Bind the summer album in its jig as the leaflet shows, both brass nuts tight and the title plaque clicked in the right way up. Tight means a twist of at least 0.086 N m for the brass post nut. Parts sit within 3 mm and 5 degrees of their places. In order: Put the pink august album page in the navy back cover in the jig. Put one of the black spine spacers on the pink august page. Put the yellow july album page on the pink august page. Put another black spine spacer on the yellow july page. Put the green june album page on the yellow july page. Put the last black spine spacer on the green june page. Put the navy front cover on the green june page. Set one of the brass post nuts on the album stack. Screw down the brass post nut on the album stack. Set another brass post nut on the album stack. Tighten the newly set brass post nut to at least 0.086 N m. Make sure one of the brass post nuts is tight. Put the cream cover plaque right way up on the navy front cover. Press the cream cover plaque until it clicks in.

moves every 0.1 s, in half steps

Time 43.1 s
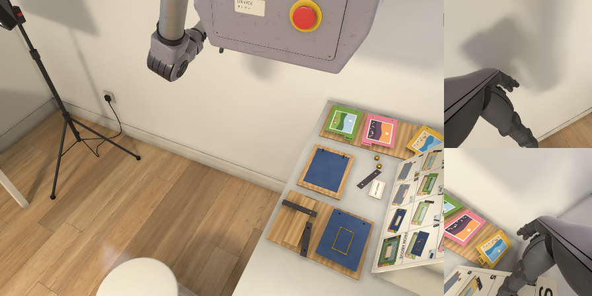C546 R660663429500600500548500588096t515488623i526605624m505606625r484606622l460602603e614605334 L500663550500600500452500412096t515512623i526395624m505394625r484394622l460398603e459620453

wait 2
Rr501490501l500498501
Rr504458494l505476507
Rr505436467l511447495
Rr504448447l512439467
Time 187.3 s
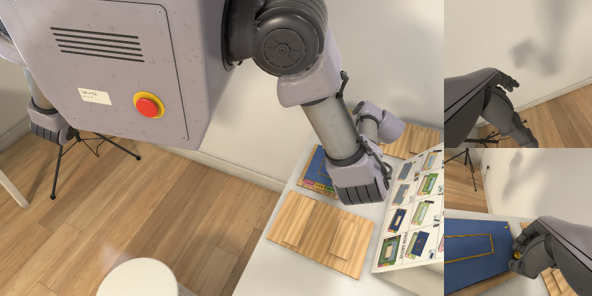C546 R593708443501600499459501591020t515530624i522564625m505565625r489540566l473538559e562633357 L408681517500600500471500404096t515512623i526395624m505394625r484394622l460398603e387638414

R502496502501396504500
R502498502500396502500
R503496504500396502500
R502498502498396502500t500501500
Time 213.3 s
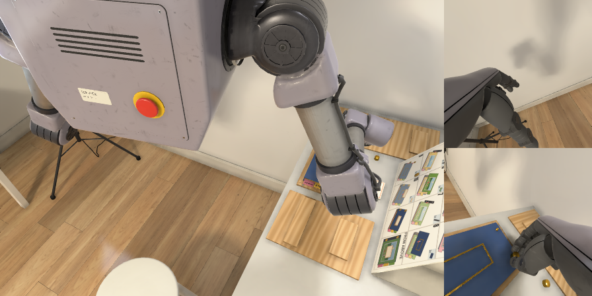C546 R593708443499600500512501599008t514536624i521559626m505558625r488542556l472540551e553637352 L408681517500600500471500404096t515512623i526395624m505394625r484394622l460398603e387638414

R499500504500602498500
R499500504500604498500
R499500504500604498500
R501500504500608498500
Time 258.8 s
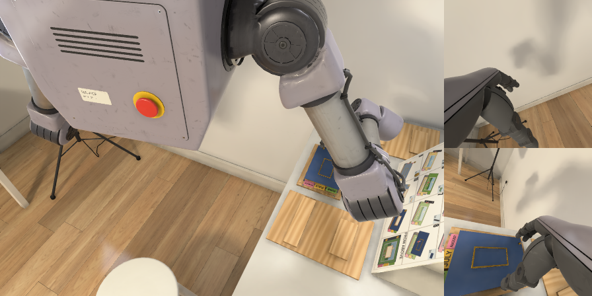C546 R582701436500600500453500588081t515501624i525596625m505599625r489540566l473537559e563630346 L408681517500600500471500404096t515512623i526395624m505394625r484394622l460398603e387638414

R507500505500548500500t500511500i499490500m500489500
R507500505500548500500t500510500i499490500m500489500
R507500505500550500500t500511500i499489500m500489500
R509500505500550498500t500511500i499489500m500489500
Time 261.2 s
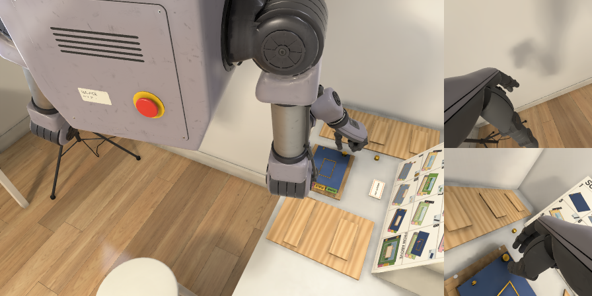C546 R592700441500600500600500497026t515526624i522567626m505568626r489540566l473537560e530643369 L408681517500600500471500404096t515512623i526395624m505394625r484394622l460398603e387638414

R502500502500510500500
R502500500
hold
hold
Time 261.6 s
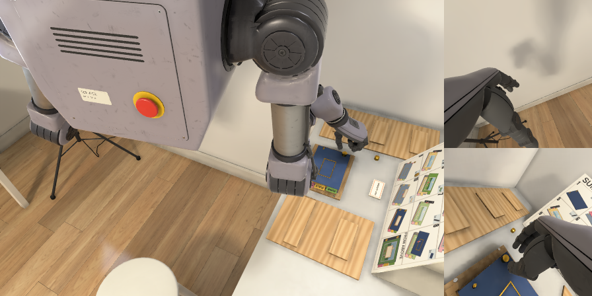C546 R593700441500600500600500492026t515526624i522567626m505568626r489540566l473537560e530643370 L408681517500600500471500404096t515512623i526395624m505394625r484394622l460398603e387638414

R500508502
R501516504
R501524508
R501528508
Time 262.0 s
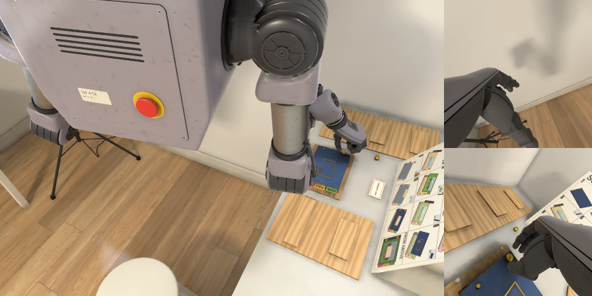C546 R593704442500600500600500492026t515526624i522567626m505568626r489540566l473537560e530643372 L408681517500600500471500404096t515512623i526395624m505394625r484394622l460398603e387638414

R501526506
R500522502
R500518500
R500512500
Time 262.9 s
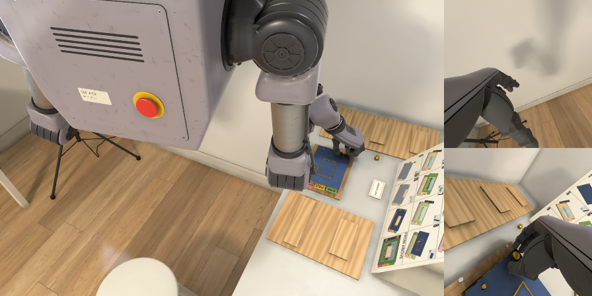C546 R593709443500600500600500492026t515526624i522567626m505568626r489540566l473537560e530643374 L408681517500600500471500404096t515512623i526395624m505394625r484394622l460398603e387638414

R502502500500510514500t500507499i500496499m500496499r500500499l500500499
Rt500503500i500496500m500497500r500501500
Rt500504500i500495500m500495500r500500501l500501500
R498500498t500503499i500498499m500498499r500500499l500501500
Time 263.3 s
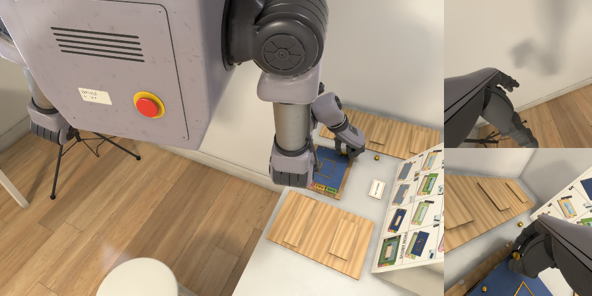C546 R593709443494600500599506488018t515531624i522564626m505564625r489540566l473538559e532643375 L408681517500600500471500404096t515512623i526395624m505394625r484394622l460398603e387638414

Rt501511497i500494498m500495498r500500497l500500498
R500502498500502500500t502516495i499490497m500493497l500500497
Rr500500497
Rt501510497i500495499m500496499r500500497l500500498
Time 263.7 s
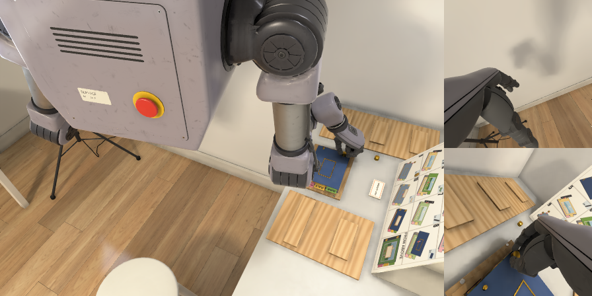C546 R593709443494600500599506487008t516536623i522560624m505559624r489540563l473538557e532643375 L408681517500600500471500404096t515512623i526395624m505394625r484394622l460398603e387638414

Rl500500498
Rt501511497i500495499r500500497l500500498
Rt501513495i500494498m500496498r500501497l500500498
Rt501514495m500495498l500501498
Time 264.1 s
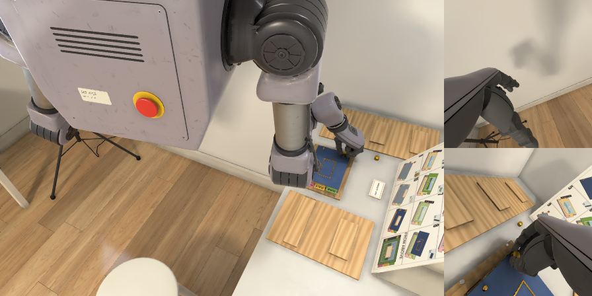C546 R593709443494600500599506487008t516536623i522559625m505559624r489541559l473538554e532643375 L408681517500600500471500404096t515512623i526395624m505394625r484394622l460398603e387638414

Ri499493498m500494498r500501497l500501498
Rr500501498l500501498
hold
R500500498
Rm500495498r500501499l500501499
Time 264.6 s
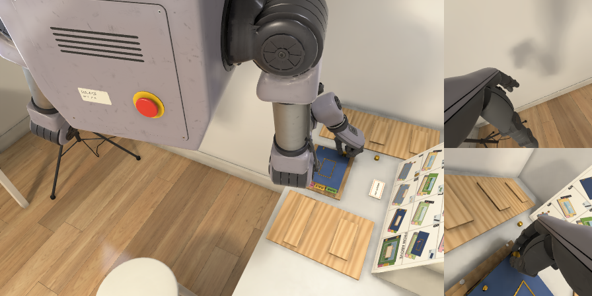C546 R593709443494600500599506487008t516536623i522559625m505559624r488542556l472539552e532643375 L408681517500600500471500404096t515512623i526395624m505394625r484394622l460398603e387638414

R500500498500506500500t502525489i499488495m500490495r500501500l500501500
R502500498500518500500t505538479i498480491m500483491
R502500498500536500500t505540476i498478490m500481490
R502500498498556500500t506541475m500480489l500500499
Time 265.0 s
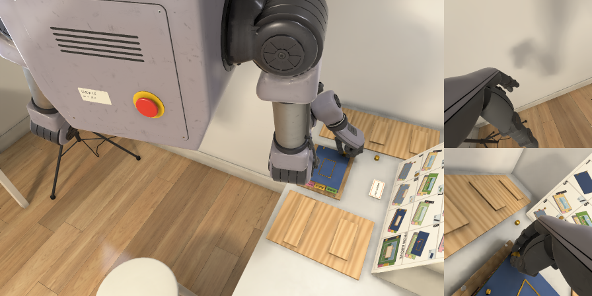C546 R593709443495600502596506474006t514537623i521558624m505559624r488543556l472540552e533642378 L408681517500600500471500404096t515512623i526395624m505394625r484394622l460398603e387638414

R502502498494568503500t507540476
R501504496494572503500t509540476m500478488r500500499
R501502494494574501500t511540476i499482491m500477487
R499504492494574501500
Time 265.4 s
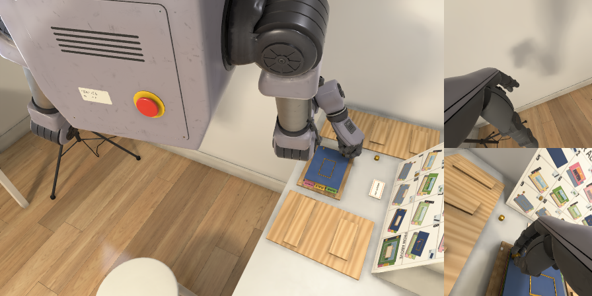C546 R594708444495600502570505429000t509544620i521553623m505560625r488543556l472540551e537638393 L408681517500600500471500404096t515512623i526395624m505394625r484394622l460398603e387638414

R497508492494574503500t511531482i499486493m500480489
R495508493494576503500t512532481i499486493m500479488
R493508493498558500500t513528484i499489494m500482490r500500501l500500501
R491508493505532495500t511512495i500499499m500491495r500498505l500499504
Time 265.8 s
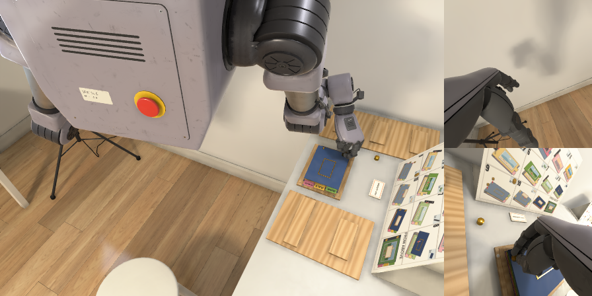C546 R594708443495600502528503404000t506544620i521551622m505560624r488543556l472540551e544630406 L409681517500600500471500404096t515512623i526395624m505394625r484394622l460398603e387638414

R491506493507514493500t505492503i501511503m500502500r500499505l501497506
R491506493505508495500t509483505i501515503m500506501r500497507l500499505
Rt509481505i501516503m500506501r500498507l500499505
Rt507480504i501511501r500499505
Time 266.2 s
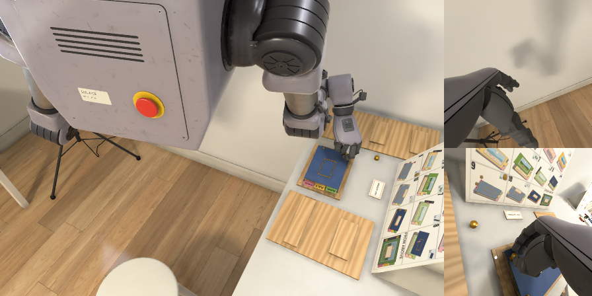C546 R593708442499600506520506402015t512534623i522564625m505565625r489540563l473538557e543632403 L408681517500600500471500404096t515512623i526395624m505394625r484394622l460398603e387638414

R500506502500500500500t506485502i500503500m500501500
Rt501497500i500499500l500500501
Rt499504500
hold
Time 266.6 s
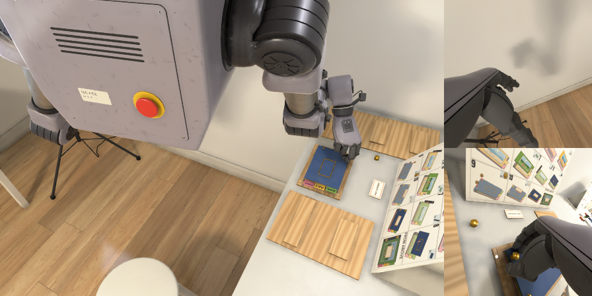C546 R593709443499600506520506402029t517522625i522567625m505566625r489540566l473538559e543632403 L408681517500600500471500404096t515512623i526395624m505394625r484394622l460398603e387638414

hold
hold
hold
R500500500500466498500
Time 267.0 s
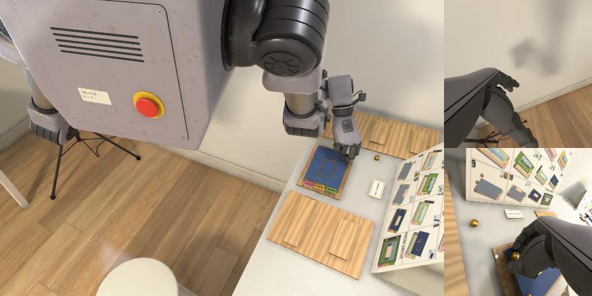C546 R594708443499600506523506403024t516527625i522566625m505566625r489540566l473538559e543632403 L408681517500600500471500404096t515512623i526395624m505394625r484394622l460398603e387638414

R500502500501432496500
R496504499501418496500
R498502500501416496500
R498500500501416496500
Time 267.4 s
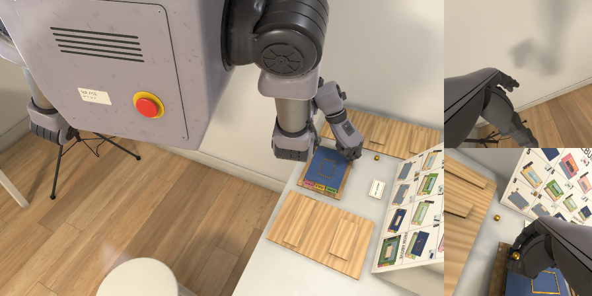C546 R593709443498600505574505433023t516527625i522566625m505565625r489540566l473538559e536639391 L408681517500600500471500404096t515512623i526395624m505394625r484394622l460398603e387638414

R498500500501416494500
R498502498503416494500
R500500500503422495500t499502499i500499500m500499500
R500500498501450496500t499505500i500495500m500496501
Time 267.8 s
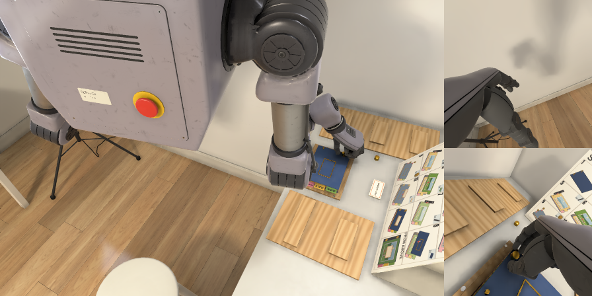C546 R593709443499600505599502483022t515528624i522565625m505565625r489540566l473538559e531643375 L408681517500600500471500404096t515512623i526395624m505394625r484394622l460398603e387638414

R500500500502480498500t500503500i500498500m500499501
Rt501505499i500498499m500499499
Rt501512497i500495499m500495498r500500497l500500498
Rt501517495i499492498m500492497
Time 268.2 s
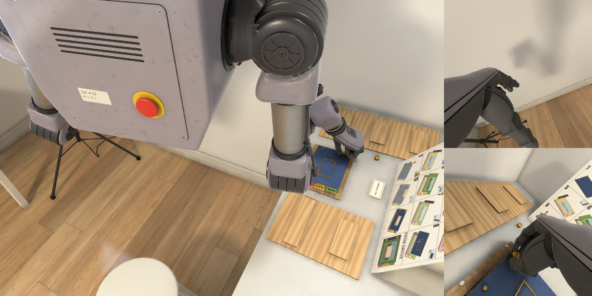C546 R593709443499600506599502487010t515535623i522561625m505561624r489540564l473538559e531643372 L408681517500600500471500404096t515512623i526395624m505394625r484394622l460398603e387638414

Rt501515495r500500497l500500497
Ri499493498m500494498r500500497
Rt501510497m500496499l500500498
Rt501508498i500495499m500497499r500500497l500500498
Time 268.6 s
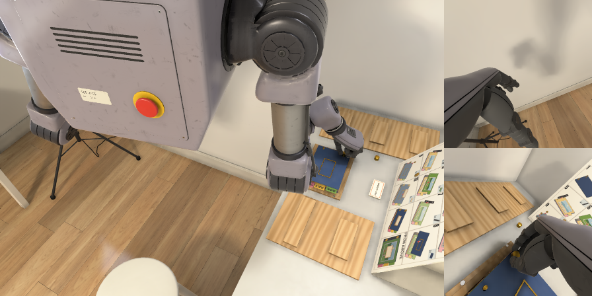C546 R593709443499600506599502487008t515536623i522560625m505559624r489540561l473538556e531643372 L408681517500600500471500404096t515512623i526395624m505394625r484394622l460398603e387638414

Rr500501497l500500498
R502500500t501509497l500500498
Rr500501497l500501498
hold
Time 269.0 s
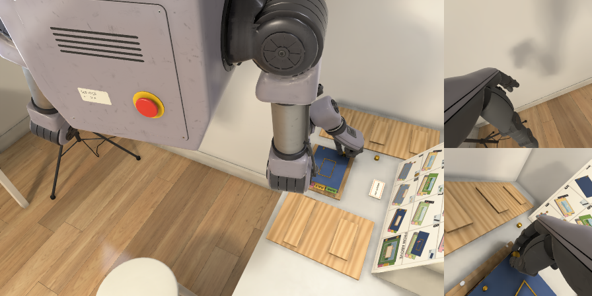C546 R593709443499600506599502487009t515536624i522560625m505559624r488541557l473538553e531643372 L408681517500600500471500404096t515512623i526395624m505394625r484394622l460398603e387638414

Rr500501498l500501498
R502500500498502500500t502513496i500494498m500496499
R502500500495512505500t503523491i499489496m500491496r500501500l500501499
R504500501491524509500t504532484i499484493m500486493
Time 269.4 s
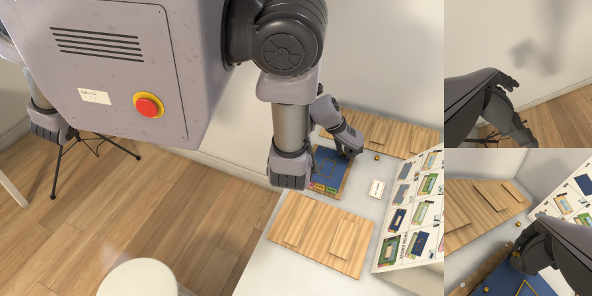C546 R593709443497600504598504481007t515537624i522560625m505558624r488542556l472539552e531643374 L408681517500600500471500404096t515512623i526395624m505394625r484394622l460398603e387638414

R504500501491544509500m500487493l500501499
R504500499493564505500t505533482i499483493m500486493
R502500500494572503500t508537479i499482492m500483491r500500499
R502502498494574501500t511540475i498480491m500481489
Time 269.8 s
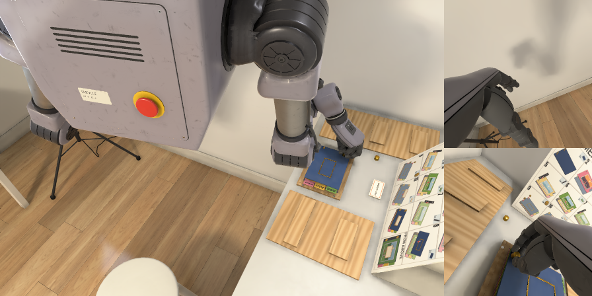C546 R593709443494600502580506440006t510537623i521557624m505559624r488543556l472540551e535640387 L408681517500600500471500404096t515512623i526395624m505394625r484394622l460398603e387638414

R502502498494574501500
R500502498494576503500t514540475i499482491m500480488
R499502496496574503500t514537478i499484493m500480489r500501500
R497500494496570501500t513528487i499489495m500485492
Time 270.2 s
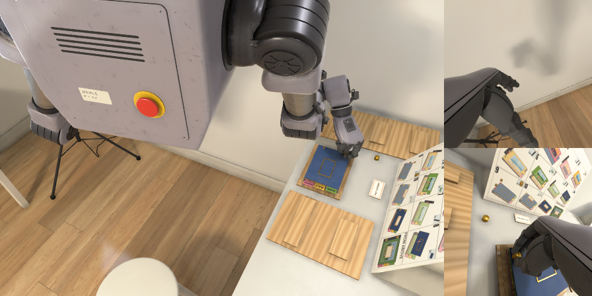C546 R594709444495600502536504407004t507538622i521555623m505560625r488543556l472540551e542633402 L409681517500600500471500404096t515512623i526395624m505394625r484394622l460398603e387638414

R495500495502546498500t506510497i500497499m500494498r500500501
R495500495507520493500t502500500i500502501m500500501r500499500
R495502495507508495500t502500500m500501500
R498502498504506499500t502501500i500502500
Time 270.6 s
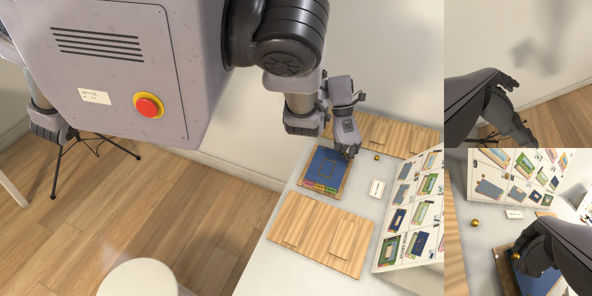C546 R594709443499600505522505403009t507535623i521558624m505560625r488542556l472540551e543632404 L408681517500600500471500404096t515512623i526395624m505394625r484394622l460398603e387638414

R500500500t501501499i500501499
R500500500500500500500t501499499i500502499m500503500
Rt504494500i501507500m500505500r500499503l500499502
Rt507493501i501509501r500499505l501498505
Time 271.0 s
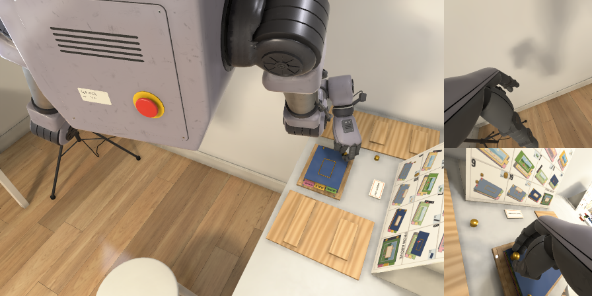C546 R593709443499600506520506402017t509531623i522562624m505565625r488542557l472539552e543632404 L408681517500600500471500404096t515512623i526395624m505394625r484394622l460398603e387638414

Rt507494502i501507502m500502501r500499505l501498506
Rt504498501i500502501r500499506l500499505
Rr500499505l500500504
Ri500499500r500499504
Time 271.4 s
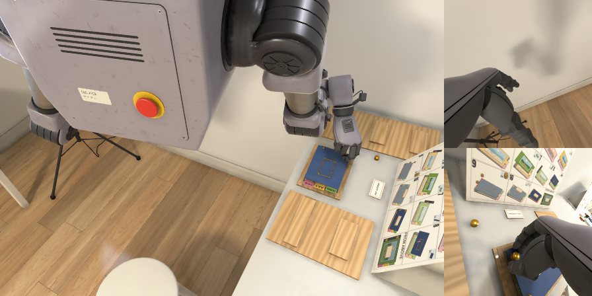C546 R594709443499600506520506402024t515528624i522567625m505566625r489540564l473538558e543632404 L408681517500600500471500404096t515512623i526395624m505394625r484394622l460398603e387638414

R500496500
R500486500m500501499r500500501
R500476500498494498500m500501499r500500501
R500472500498486498500m500501500
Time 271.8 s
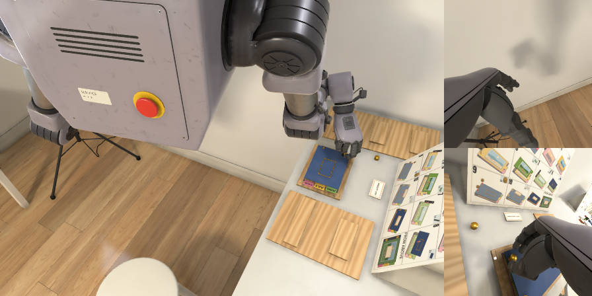C546 R594705443499600505523505403024t515528624i522566625m505566625r489540566l473538559e543632402 L408681517500600500471500404096t515512623i526395624m505394625r484394622l460398603e387638414

R498474502498478498500
R500476500496470499500
R500476502494470499500
R500480500496474499500
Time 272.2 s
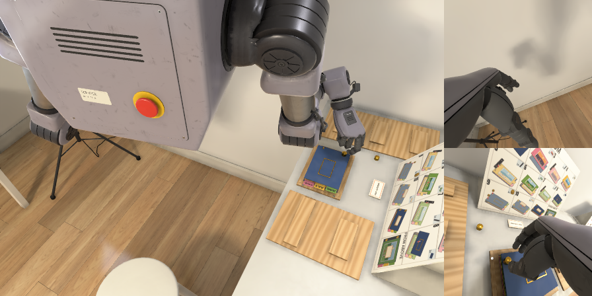C546 R594700443499600501542502409024t515528624i522566625m505567625r489540566l473538559e540635399 L408681517500600500471500404096t515512623i526395624m505394625r484394622l460398603e387638414

R500484502496478499500
R498488500496484499500
R498492502498490498500
R500496500
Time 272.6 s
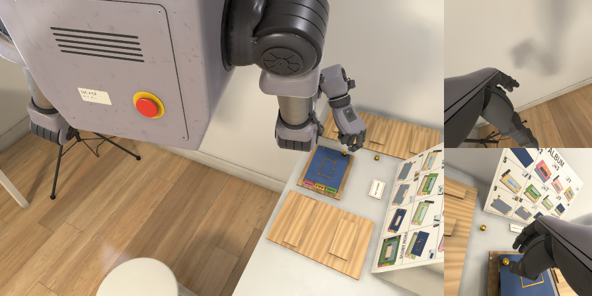C546 R593698443500600499551500414024t515528624i522566625m505567625r489540566l473538559e538636397 L408681517500600500471500404096t515512623i526395624m505394625r484394622l460398603e387638414

hold
hold
hold
R510496499500488500500t500496500i500504500m500503500
R524492499500476500500
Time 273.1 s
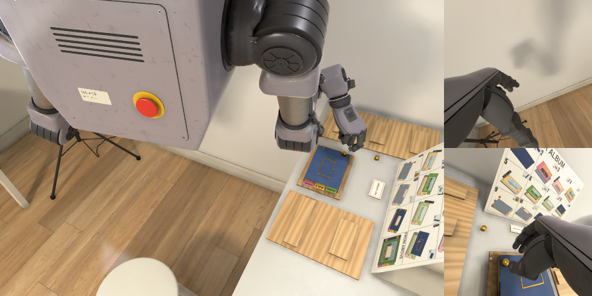C546 R594697443500600499555499416025t515527624i522567625m505567625r489540566l473538559e538637396 L408681517500600500471500404096t515512623i526395624m505394625r484394622l460398603e387638414

R538490495500462500500m500503500
R548488493502448500500
R555492492502438500500
R557498492500436500500
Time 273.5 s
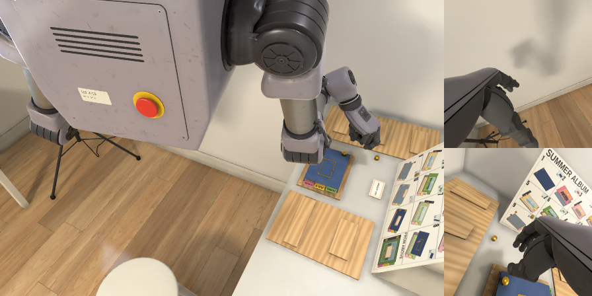C546 R604695442500600500581500441031t515524624i523570625m505570625r489540566l473538559e541639387 L408681517500600500471500404096t515512623i526395624m505394625r484394622l460398603e387638414

R562506494500434500500
R560512494502436500500
R553516493502442500500
R544518494502452500500
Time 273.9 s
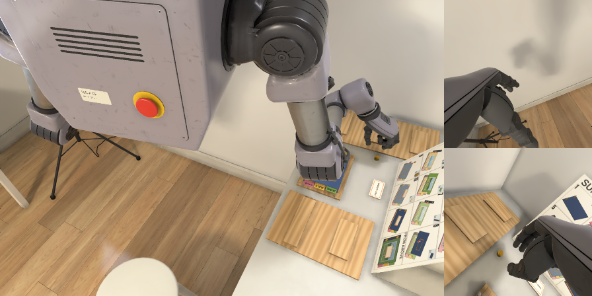C546 R616697440500600500599500484031t515524624i523570625m505570625r489540566l473538559e548639375 L408681517500600500471500404096t515512623i526395624m505394625r484394622l460398603e387638414

R532516496502466500500
R522512497502476500500
R510506499500488500500
R504502499
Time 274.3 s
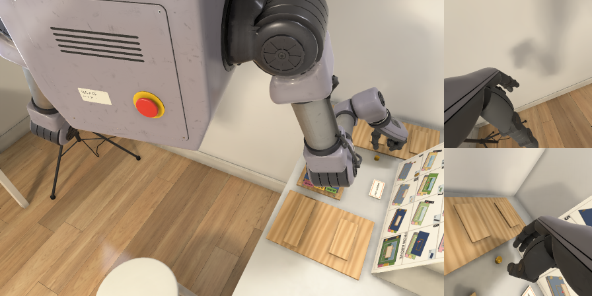C546 R621700440500600500600500503031t515524624i523570625m505570625r489540566l473538559e552638371 L408681517500600500471500404096t515512623i526395624m505394625r484394622l460398603e387638414

hold
R500500500
R500502500
R499516506
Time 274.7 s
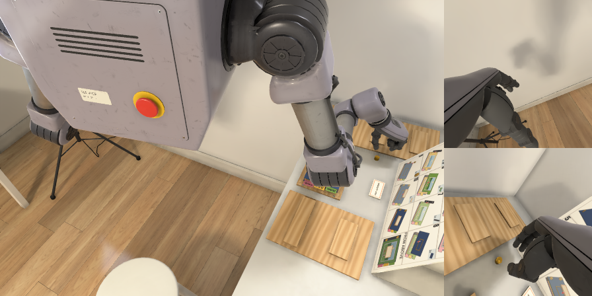C546 R621700440500600500600500503031t515524624i523570625m505570625r489540566l473538559e552638371 L408681517500600500471500404096t515512623i526395624m505394625r484394622l460398603e387638414

R501530510
R502546514
R502554514
R499550510
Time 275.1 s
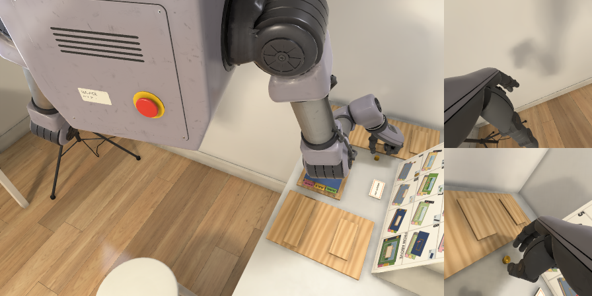C546 R622707442500600500600500503031t515524624i523570625m505570625r489540566l473538559e551638378 L408681517500600500471500404096t515512623i526395624m505394625r484394622l460398603e387638414

R499540504
R500528502
R500516500
R500506500
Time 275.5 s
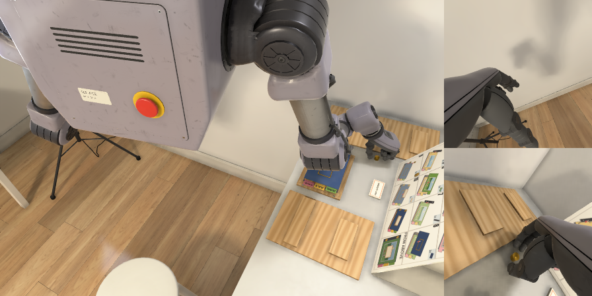C546 R622715443500600500600500502031t515524624i523570625m505570625r489540566l473538559e550637382 L408681517500600500471500404096t515512623i526395624m505394625r484394622l460398603e387638414

hold
hold
Rt500503500i500497500m500496500
Rt500504500i500496500m500495500
Ri500496500m500495500
